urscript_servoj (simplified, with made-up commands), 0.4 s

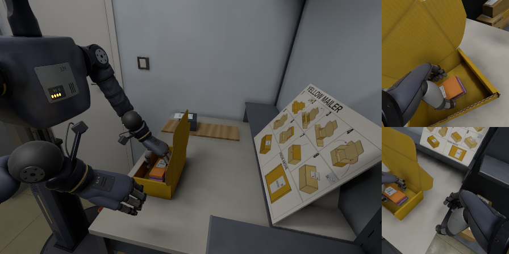R joints 19 53 -20 123 62 -71 34, 462 -197 174, -13 36 -92, 97 24 -4, 59, tips 15 10 124, 21 84 125, 4 84 125, -13 85 121, -28 87 109. L joints 17 15 -47 118 -6 -95 50, 445 51 62, 0 0 -100, -100 -5 0, 68, tips 15 -5 124, 21 -88 125, 4 -88 125, -13 -89 122, -27 -90 109. Torso joints 778. Base. Camera 702 -480 564, -21 86 -47, 97 26 4
right: servoj([0.3392, 0.9168, -0.3502, 2.1468, 1.0846, -1.2358, 0.6006])
right: rq_move(98)
right: set_thumb([0.015, 0.010, 0.124])
right: set_index([0.021, 0.084, 0.125])
right: set_middle([0.004, 0.084, 0.125])
right: set_ring([-0.013, 0.085, 0.121])
right: set_little([-0.028, 0.087, 0.109])
left: servoj([0.2929, 0.2579, -0.8208, 2.0602, -0.1070, -1.6551, 0.8779])
left: rq_move(75)
left: set_thumb([0.015, -0.005, 0.124])
left: set_index([0.021, -0.088, 0.125])
left: set_middle([0.004, -0.088, 0.125])
left: set_ring([-0.013, -0.089, 0.122])
left: set_little([-0.027, -0.090, 0.109])
set_torso([0.778])
set_base([0.000, 0.000, 0.0000])

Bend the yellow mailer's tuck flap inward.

right: servoj([0.5005, 0.8059, -0.3504, 1.9641, 1.3567, -1.4606, 0.8911])
left: servoj([0.2729, 0.3270, -0.8733, 2.1559, -0.2455, -1.5963, 0.9352])
left: rq_move(95)
left: set_thumb([0.016, -0.014, 0.124])
left: set_index([0.021, -0.083, 0.125])
left: set_middle([0.004, -0.086, 0.125])
left: set_ring([-0.013, -0.085, 0.122])
left: set_little([-0.027, -0.086, 0.109])
